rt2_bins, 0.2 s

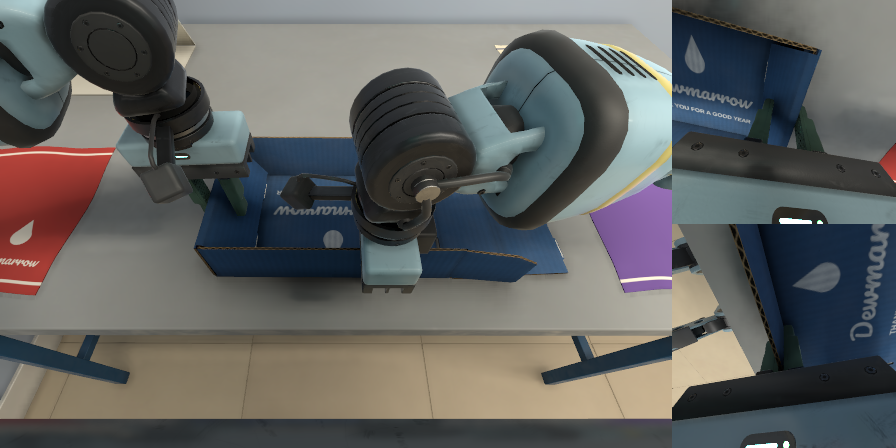R 392 -48 15, 1 0 -100, 100 0 1, 2. L 465 140 56, 0 -5 -100, 0 100 -5, 28. Base. Head 0 56. Camera 229 0 365, 56 0 -83, 0 -100 0

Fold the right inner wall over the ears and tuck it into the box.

0 128 128 128 128 128 128 255 128 130 125 134 128 128 203 128 128 128 128 128
